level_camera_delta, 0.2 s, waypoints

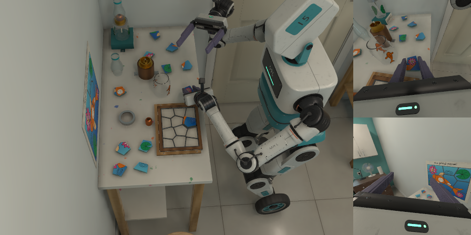R 85 1195 1112, -53 7 -84, -79 31 52, 128. L 85 1571 1180, -26 62 74, 94 0 33, 40. Base. Camera 2433, 1 84 54, 100 -2 0

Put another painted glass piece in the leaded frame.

R500500500 L503484457500518500490 B500500500
